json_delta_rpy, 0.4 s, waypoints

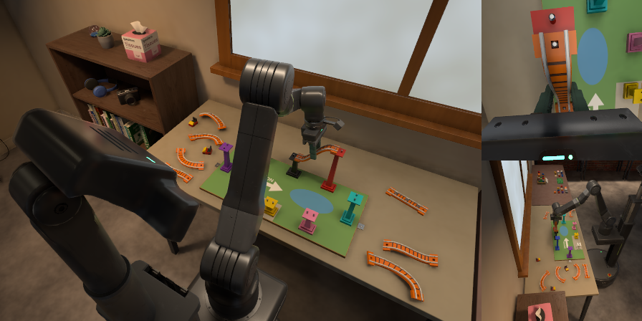R 604 -22 959, 0 -18 -98, -100 1 0, 28. Base. Camera -217 -216 1706, 61 38 -70, 51 -86 -2

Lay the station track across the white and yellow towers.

{"arm": {"position": {"x": -0.2, "y": 0.6, "z": 1.2}, "grip": 0.38}, "base": {"forward": 0.0, "left": 0.2, "turn_left": 0.0}}
